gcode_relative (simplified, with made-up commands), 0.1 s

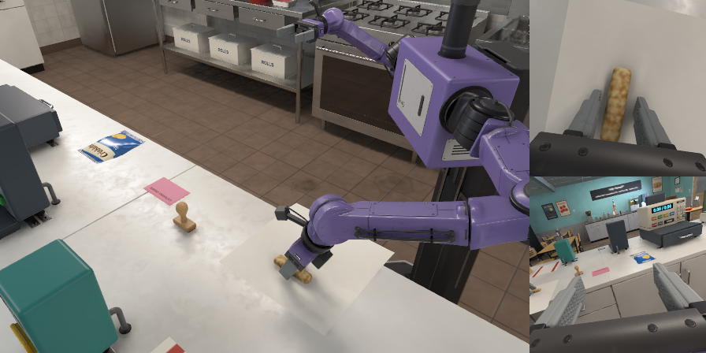R 424 -428 1187, 85 52 -7, 52 -85 -3, 94. L 500 376 905, 30 -30 -91, -71 -71 0, 46. Camera 592 1000 1595, -4 -82 -58, -100 6 -2

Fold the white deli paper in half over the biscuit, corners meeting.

T2 G91 G1 X-3.8 Y-4.0 Z8.3 A3.0 B1.0 C0.3 S46.2
